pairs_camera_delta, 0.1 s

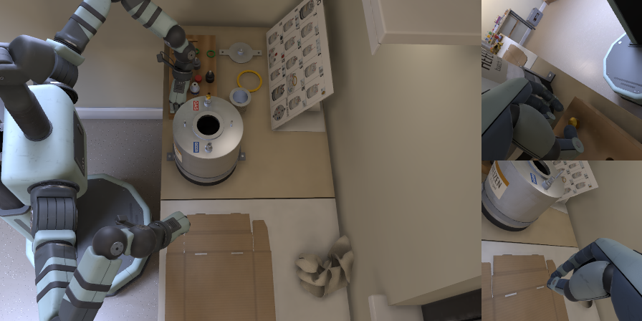R -169 178 1237, -9 40 91, 73 -60 33, 0, tips 13 37 104, 14 46 105, 5 37 57, -8 35 50. L -220 -188 1649, -9 40 91, 16 -90 41, 13, tips 14 -21 90, 14 -58 92, 6 -36 62, -8 -34 55. Base. Camera 2264, 9 -40 -91

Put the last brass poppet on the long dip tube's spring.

R: position x=+0 y=+0 z=+0 grip=+1 thumb thumb_x=+0 thumb_y=+2 thumb_z=-1 index index_x=+0 index_y=-3 index_z=-1 middle middle_x=+0 middle_y=+0 middle_z=+0 ring ring_x=+0 ring_y=+0 ring_z=+0 | L: position x=+0 y=+2 z=+7 grip=+1 thumb thumb_x=+0 thumb_y=+1 thumb_z=+0 index index_x=+0 index_y=+0 index_z=+0 middle middle_x=+0 middle_y=+0 middle_z=+0 ring ring_x=+0 ring_y=+0 ring_z=+0 | base forward=+0 left=+0 turn_left=+0.0
